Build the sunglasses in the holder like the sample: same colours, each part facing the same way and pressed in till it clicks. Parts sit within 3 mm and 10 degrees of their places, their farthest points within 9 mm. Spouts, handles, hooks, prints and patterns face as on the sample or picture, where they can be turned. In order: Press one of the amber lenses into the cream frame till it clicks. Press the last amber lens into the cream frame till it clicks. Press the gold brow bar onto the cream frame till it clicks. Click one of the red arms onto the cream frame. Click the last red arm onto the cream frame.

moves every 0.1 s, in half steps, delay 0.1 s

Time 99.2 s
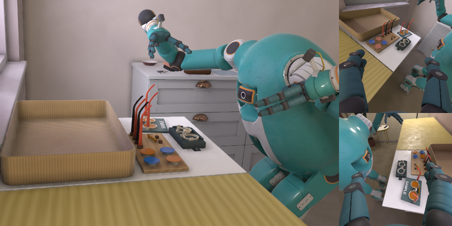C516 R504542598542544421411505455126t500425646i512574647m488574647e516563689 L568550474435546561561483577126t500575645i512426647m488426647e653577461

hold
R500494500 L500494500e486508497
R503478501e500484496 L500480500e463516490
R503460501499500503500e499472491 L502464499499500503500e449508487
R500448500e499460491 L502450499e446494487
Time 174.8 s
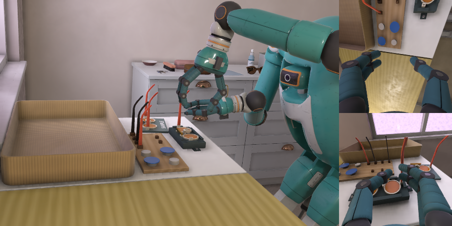C516 R524584558403517485485500599013t500485646i512515647m488515647e600606634 L523562495475597497593525528064t500541645i512460646m488460647e590517445

R466508422e466492439
R447512420e457486433
R438512421e454480432
R436510422e454476432
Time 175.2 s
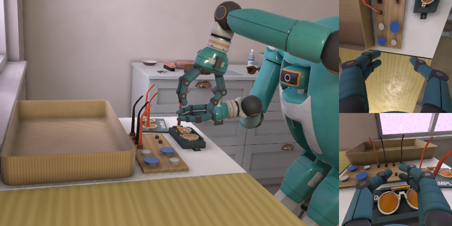C516 R515586541403517483483500598013t500484645i512515647m488515647e592604620 L523562495475597497593525528064t500541645i512460646m488460647e590517445

R434510423499498498500e454470432
R434512423e455466434
R442510428e460464438
R449508440
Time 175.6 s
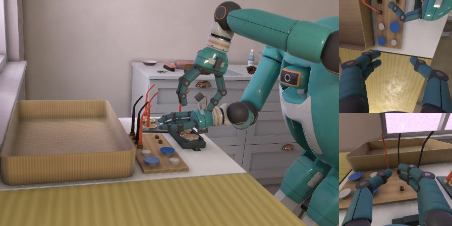C516 R501589524403517482482500598013t500484645i512515647m488515647e582598604 L523562495475597497593525528064t500541645i512460646m488460647e590517445

R471504466
R491502489
hold
hold
R493502500
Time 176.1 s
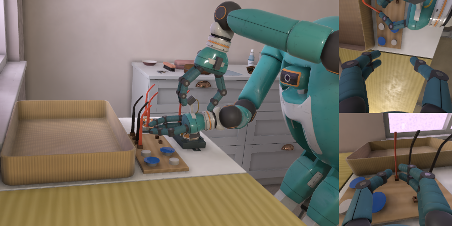C516 R496589517403518482482500598013t500484645i512515647m488515647e578593597 L523562495475597497593525528064t500541645i512460646m488460647e590517445

R485506498
R476508496
R473510496498502501500
R473506496
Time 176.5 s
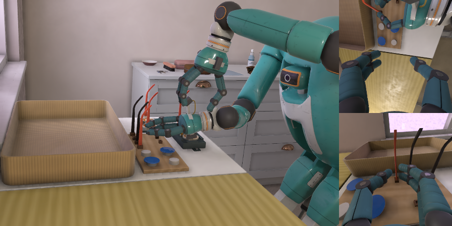C516 R493591517403518482482500598013t500484645i512515647m488515647e577592596 L523562495475597497593525528064t500541645i512460646m488460647e590517445

R478504495
R483504496
R489502498
hold
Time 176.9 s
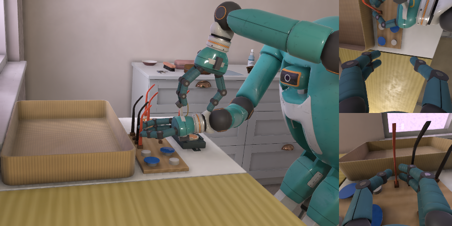C516 R488592516403517483482501598013t500484645i512515647m488515647e575590594 L523562495475597497593525528064t500541645i512460646m488460647e590517445

hold
hold
Rt500505500i500495500m500495500
hold
Rt500505500i500495500m500495500
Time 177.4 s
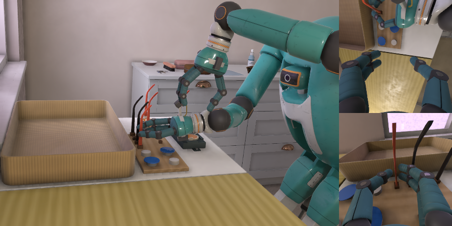C516 R487592516403517482482501598009t500486645i512513647m488513647e574589594 L523562495475597497593525528064t500541645i512460646m488460647e590517445

Rt500505500i500495500m500495500
Rt500505500i500495500m500495500
Rt500503500i500495500m500497500
Rt500511494i500491495m500491495
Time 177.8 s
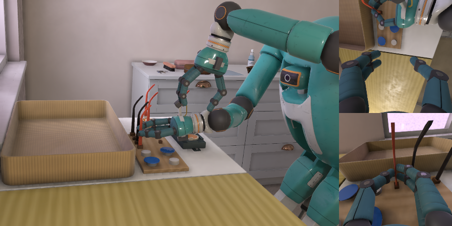C516 R487592516403517482482501598001t500491646i512508647m488509647e574589594 L523562495475597497593525528064t500541645i512460646m488460647e590517445

Rt500523486i500483490m500482490
Rt500531478i500476485m500475485
Rt500529480i500477487m500476486
R500498500i500476487m500475486
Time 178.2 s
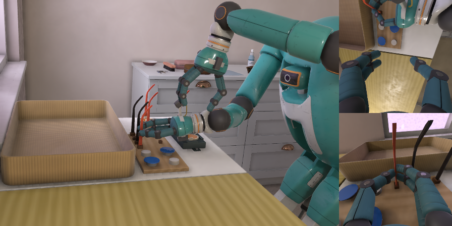C516 R487592516403517482482501598000t500493644i512507646m488507646e574589594 L523562495475597497593525528064t500541645i512460646m488460647e590517445

R500494500
R500488500
R500480500
R509478503e497500507
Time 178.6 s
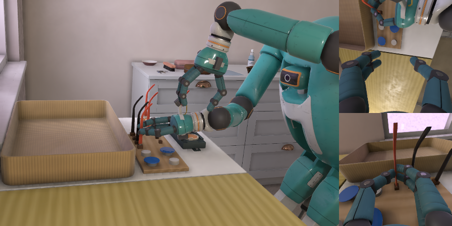C516 R487590516403517482482501598000t500493644i512507646m488507646e574589594 L523562495475597497593525528064t500541645i512460646m488460647e590517445

R527478509
R549484521
R573488532500498500500
R589492538e547540544
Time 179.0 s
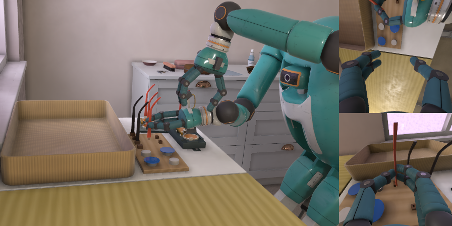C516 R495586519403517482482501598000t500493644i512507646m488507646e576592597 L523562495475597497593525528064t500541645i512460646m488460647e590517445

R594492539501498502500e547536544
R594492539e550534541
R591494539502498499500e553530538
R575494532e544522531
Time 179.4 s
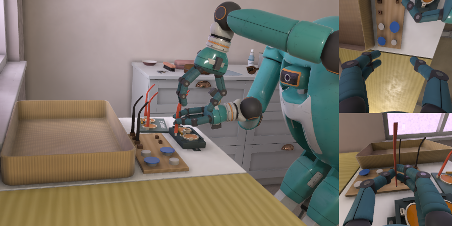C516 R516584528403517480480500598000t500493644i512507646m488507646e587600606 L523562495475597497593525528064t500541645i512460646m488460647e590517445

R553494523501500502500
R530498514
R512500504
R502500499500500500500
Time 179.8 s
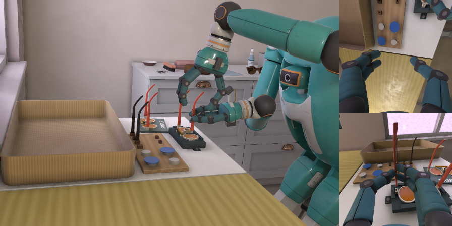C516 R526583532403517480480500598000t500493644i512507646m488507646e595603611 L523562495475597497593525528064t500541645i512460646m488460647e590517445

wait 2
R500500500
hold
R500506500500504500500
R501512497500506500500
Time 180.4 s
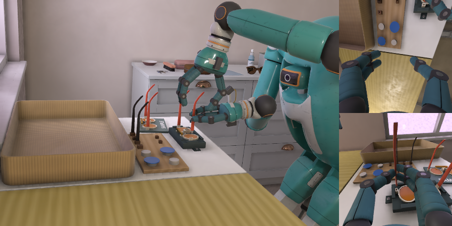C516 R526583532403517480480500598000t500493644i512507646m488507646e595604611 L523562495475597497593525528064t500541645i512460646m488460647e590517445

R501518497501506502500
R501518497501506502500
R499516498500504500500
R500514500
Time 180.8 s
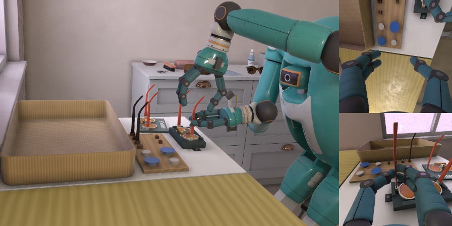C516 R526587532402516485485499599000t500493644i512507646m488507646e596604609 L523562495475597497593525528064t500541645i512460646m488460647e590517445

R500512500
R500510500
R500506500
hold
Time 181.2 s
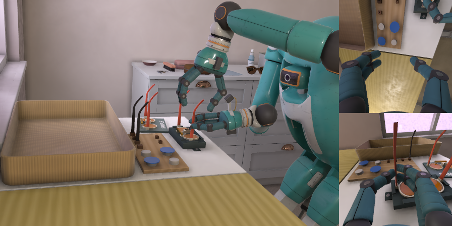C516 R526589532402516485485499599000t500493644i512507646m488507646e597604610 L523562495475597497593525528064t500541645i512460646m488460647e590517445

Rt500528482i500476486
hold
R498504501
R498508501
R498514501501500497500
R500520500502500496500e497500502
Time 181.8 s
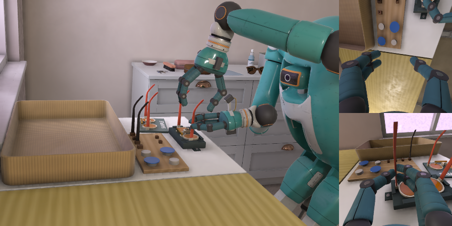C516 R526589532402516485485500599000t500493644i512507646m488507646e597604610 L523562495475597497593525528064t500541645i512460646m488460647e590517445

R501522502502502496500
hold
R498522501
hold
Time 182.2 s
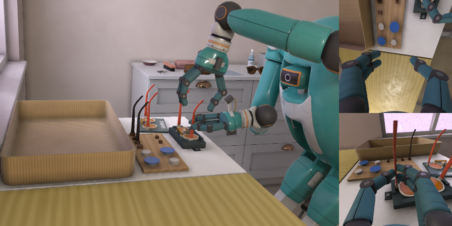C516 R526589532402516486485500599000t500493644i512507646m488507646e597604610 L523562495475597497593525528064t500541645i512460646m488460647e590517445

hold
R501514502502500496500
R501508502502500499500
R500508500
hold
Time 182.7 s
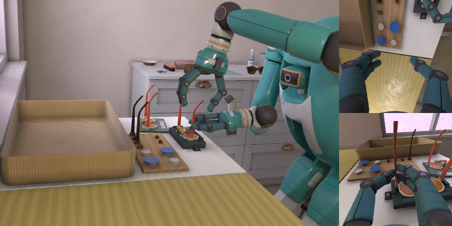C516 R526589532402516485485499599000t500493644i512507646m488507646e597604610 L523562495475597497593525528064t500541645i512460646m488460647e590517445

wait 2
R498506501t500522487i500481491m500481491
Rt500508496i500493497m500493497
R500504500t500499500i500501500m500501500
Rt500498500i500502500m500502500
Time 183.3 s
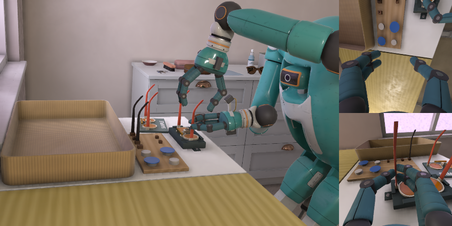C516 R526589532402516486485499599000t500493644i512507646m488508646e597604610 L523562495475597497593525528064t500541645i512460646m488460647e590517445

R500502500t500497500i500503500m500503500
R501500502t500497500i500504500m500504500
R511498502t500487500i500512500m500512500
R521496503t500479501i500519500m500519500
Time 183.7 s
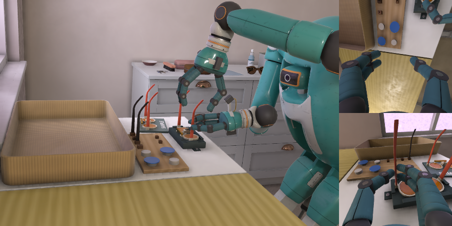C516 R526589532402517486485499599005t500489645i512511646m488511647e597604610 L523562495475597497593525528064t500541645i512460646m488460647e590517445

R531494504t500482501i500517500m500517500
R537492505
R545484511e519504507
R550472515e519504507
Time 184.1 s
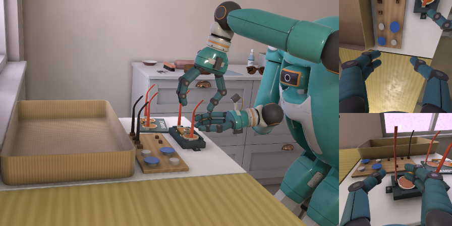C516 R532588533402517486485499599042t500470646i512529647m488529647e601605610 L523562495475597497593525528064t500541645i512460646m488460647e590517445

R550470515e522504505
R544474512e522504500
R524484508
hold
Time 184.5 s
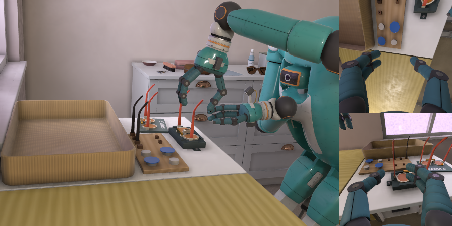C516 R543582536402517486485499599045t500469646i512530647m488531647e605606611 L523562495475597497593525528064t500541645i512460646m488460647e590517445

R500500500
hold
hold
hold
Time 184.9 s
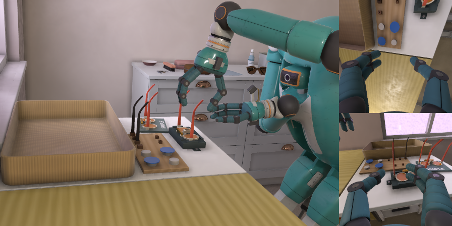C516 R544581537402517486485499599045t500469646i512530647m488531647e606606611 L523562495475597497593525528064t500541645i512460646m488460647e590517445

hold
hold
hold
hold
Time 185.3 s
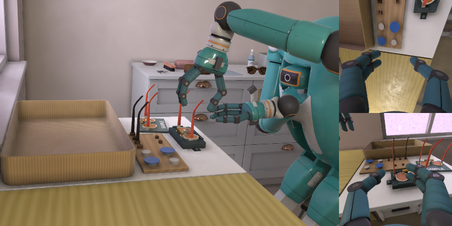C516 R544581536402517486485499599045t500469646i512530647m488531647e606606611 L523562495475597497593525528064t500541645i512460646m488460647e590517445

done
